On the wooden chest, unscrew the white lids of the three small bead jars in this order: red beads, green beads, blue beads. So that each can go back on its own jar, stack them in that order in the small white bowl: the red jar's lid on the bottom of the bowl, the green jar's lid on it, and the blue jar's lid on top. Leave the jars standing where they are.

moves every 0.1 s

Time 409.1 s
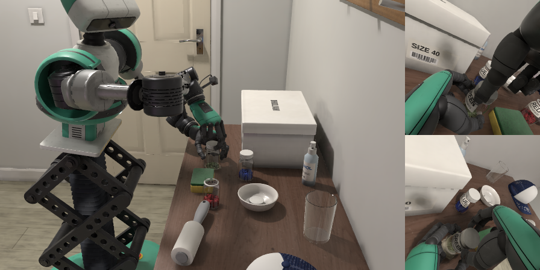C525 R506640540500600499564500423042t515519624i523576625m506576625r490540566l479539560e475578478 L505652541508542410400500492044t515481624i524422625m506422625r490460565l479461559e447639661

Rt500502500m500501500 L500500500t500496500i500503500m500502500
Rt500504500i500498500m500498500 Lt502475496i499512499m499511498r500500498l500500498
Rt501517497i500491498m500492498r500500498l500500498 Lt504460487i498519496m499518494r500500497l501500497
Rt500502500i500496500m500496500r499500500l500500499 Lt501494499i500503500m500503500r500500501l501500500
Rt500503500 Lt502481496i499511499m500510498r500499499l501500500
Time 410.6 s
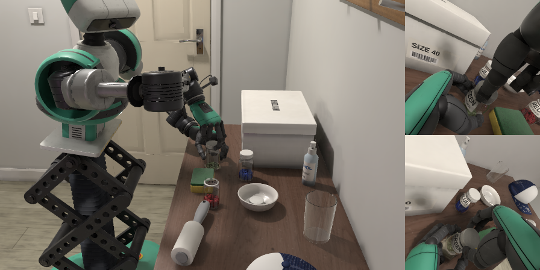C525 R506640540500600500564500424031t515526624i525572625m507573625r490540558l478540553e475576478 L505653541508542410400500491040t515479624i524424625m506424625r490459557l478458552e447639661

hold
R499501500500490500500r500501499l500501499e495483495 L500500500r500498499
R499501500500479500500 L500501500
R499500500500472500500e487485481
R499501500500474500500r500501499
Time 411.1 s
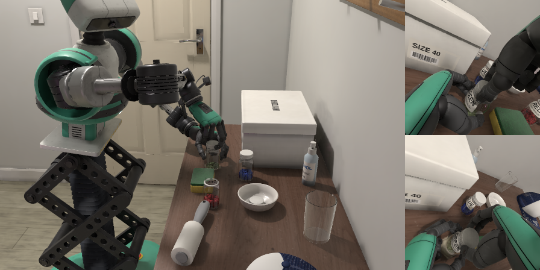C525 R506640540500600499580499440031t520526624i524572625m506571624r490541557l478542551e472570474 L505653541508542410400500491040t516479624i524424625m506424625r490457556l478458551e447639661

R500501501500482500500
Rt496539482m500482493r499501499
hold
Rt493539482m500483494 Lt501459484m500518495
hold
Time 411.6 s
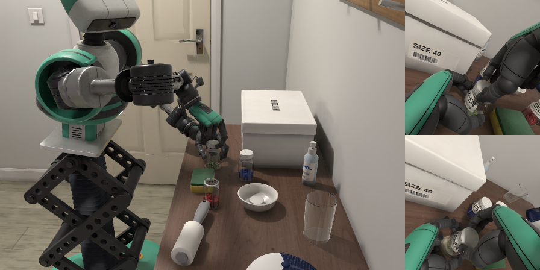C525 R506640540500600499588499452030t523526624i524572625m506570624r490542556l478542551e470570471 L506653541509542410400500491039t517479624i524424625m506425624r490457556l478458551e447639661

R499501500501496500500
R499501500501490501500t492539482
R499501501500486501500e492497488
R499501501500484500500
R499501501500483500500t490539482
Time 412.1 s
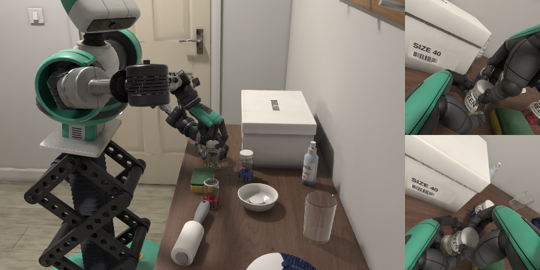C525 R506640540500600499593500463030t523526624i523573625m505570624r490542556l478542551e467569468 L505653541509542410400500490039t518479624i524425625m506425624r490457556l478458551e446640661

R499501501500483500500 Lt499459483
R499501500500482501500
R499501500501482501500t488539482
R499501500501486500500
R499501501501491500500t487539482 Lt498458483m500516496
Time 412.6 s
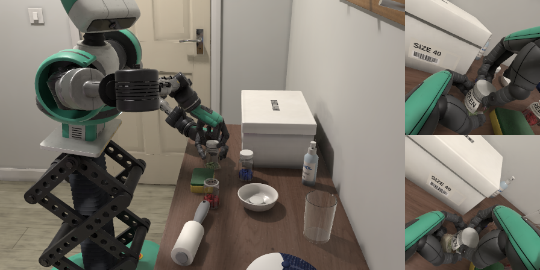C525 R506640540500600500599500488030t521526624i523573625m505570624r490542556l478542551e463570462 L505653541509542410401500490039t518480624i524426625m506426623r490457556l478458551e446640661

R500501501500496500500e498496499
Rt504536484i497480494m500477491e499497499
R500500499t511535486i497483495
Rt514534487
R500500498500499501500t514532489i497486496m499481494 Lt499462485i498519495m500516496
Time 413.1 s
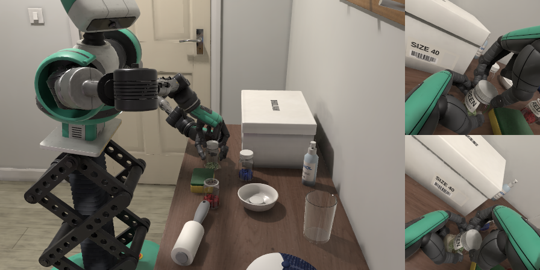C525 R505641541501600500600499493029t502527622i525568625m508574625r490542556l478542551e462569462 L505653540507542410400500492039t515479624i524425625m506425624r490457556l478458551e447639661

R500500498500491501500t514525493i497490498m499485496r500501499l500500499 L501500502t497470490i499514497m500512498
R500500497500481501500t513517496i498494498m499489497 L501500503t496478494i499510498m500508499
R500500497499466500500t511514498i498495499m499491498e476501478 Lt496483496i499508499m500506500
R501501498499455500500t507512498i498495499m499493498 Lt496486497i499506499m501505500
R500501499500452500500t503517496i498491498m499491498e475498481 L501500501t497486497e498501501
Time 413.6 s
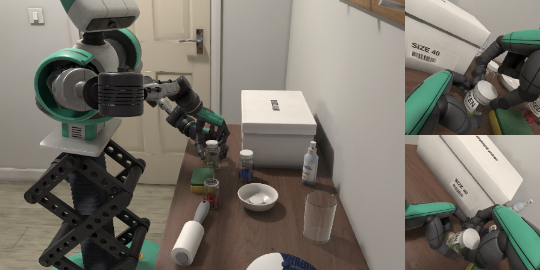C525 R505640540500600499594500534033t514524624i524572625m507573625r490543555l478542550e454570454 L505652541507542410400500492041t514480624i524424626m506424625r490457556l478458551e447638661

R500501499501455501500t502525492i498487497m499488496r500500501l501500501 Lt498481496i499508498m500508499e501501501
R501501499500458501500t502530490i498484496m500485496 Lt499474493i499512497m500511497
R502501499500459500500t503531488i497483495m500485495 Lt500471492i499513497m499513497
R501501499501460500500t503532488m500484495e502516498 Lt500468491i498515497m499515497
R501501499501457500500t503531489e508532500 Lt500468490
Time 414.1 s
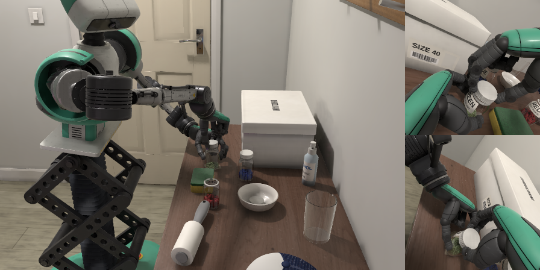C525 R505640540500600499553501585031t515526624i524572625m506572625r490543556l478542551e450571451 L505653541508542410400500491040t514480624i524425625m507424625r490457556l478458551e447639661

R501501499500452500500r500500499 Lt500469491m500514497
R501501500500448501500t502529490i498484496m500486496 Lt500471492i499514497m500513497
R500500501500445501500t502528491 Lt500473492i499513497
R500500501501453501500t501516496i499492498m500492498 Lt500474493i499512498m500511498
R500500501501473501500t500502500i500499500m500499500 Lt500475494i498511498
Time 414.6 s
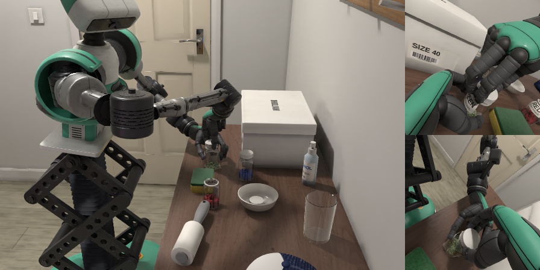C525 R505640540501600500465501594032t515525624i524571625m506573625r490543556l478542551e461582458 L505652541508542410400500491040t514480624i524426625m507424625r490457556l478458551e447639661

Rt500499500i500501500m500501500r500500501 Lt500476494m500510498
Rt500499500i500502500m500502500 Lt500477494i499510498
Rt500499500i499502500m500502500
Rt500498500i500503500m500502500
Rt500491500i500506500m500507500r500499502l500499502 Lt501476494i498511498
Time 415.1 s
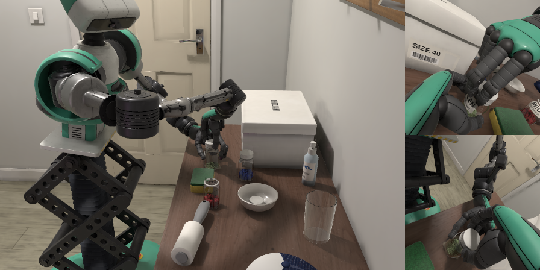C525 R505640540500600500458500591037t515522624i524574625m506575625r490543557l478542551e462583460 L505652541508542410400500491040t514480624i524425625m507424625r490457556l478458551e447639662

R500500500i500504500r500500504l500499503
Rt500495500m500503500r500498506l501497504 Lm499511498
Rm500498500r500500504l501499505
R500500500500509500500m500498500r500500502
R500500500500530500500r500500502l500500503e482494483
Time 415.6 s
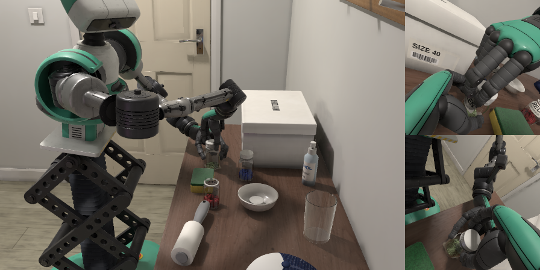C525 R505640540500600500461500592049t514514624i524578625m506579625r490542563l479540557e462583459 L505652541508542410400500492040t514480624i524425626m506424625r490457556l478458551e447639662

R500500499500547500500
R499499499500552499500
R499499500501551499500r500499501e476485484
R500499501501548499500 Lt501476494
R500498501501545500500r500499501
